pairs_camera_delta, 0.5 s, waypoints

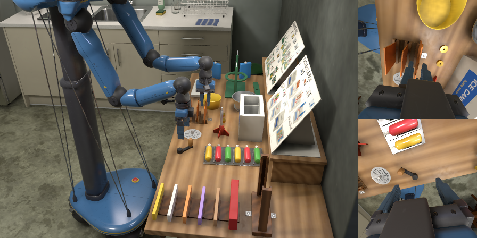R 21 49 1660, 3 85 53, -23 52 -82, 94. L 138 -84 1939, 3 85 53, 99 6 -15, 22. Base. Camera 1063, -3 -85 -53

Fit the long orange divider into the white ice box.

L: position x=+0 y=+9 z=+6 rotation rx=-0.1 ry=+0.1 rz=-0.1 grip=-22
